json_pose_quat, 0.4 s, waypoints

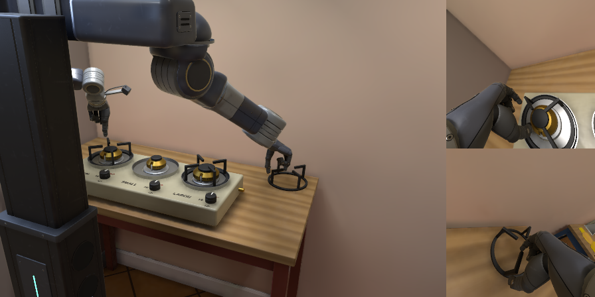R 665 -315 65, 0 0 -100, 70 -72 0, 39, tips 15 10 124, 15 84 125, 6 44 74, -10 40 66, -21 39 60. L 442 304 199, 0 0 -100, -80 -60 0, 31, tips 15 -15 125, 15 -78 125, 6 -44 74, -10 -41 66, -22 -39 59. Base. Camera -564 -544 637, 87 32 -37, 36 -93 3
{"right": {"position": [0.665, -0.315, 0.065], "rotation": [0.002, -0.926, -0.376, 0.001], "gripper": 0.039, "thumb": [0.015, 0.010, 0.124], "index": [0.015, 0.084, 0.125], "middle": [0.006, 0.044, 0.074], "ring": [-0.010, 0.040, 0.066], "little": [-0.021, 0.039, 0.060]}, "left": {"position": [0.442, 0.304, 0.199], "rotation": [0.001, -0.894, 0.448, -0.002], "gripper": 0.031, "thumb": [0.015, -0.015, 0.125], "index": [0.015, -0.078, 0.125], "middle": [0.006, -0.044, 0.074], "ring": [-0.010, -0.041, 0.066], "little": [-0.022, -0.039, 0.059]}, "base": [0.000, 0.000, 0.000]}

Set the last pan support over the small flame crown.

{"right": {"ring": [-0.010, 0.041, 0.066], "little": [-0.021, 0.039, 0.059]}, "left": {"position": [0.441, 0.383, 0.216], "rotation": [-0.001, -0.904, 0.427, -0.001], "index": [0.016, -0.079, 0.125], "ring": [-0.010, -0.040, 0.066], "little": [-0.021, -0.040, 0.058]}}
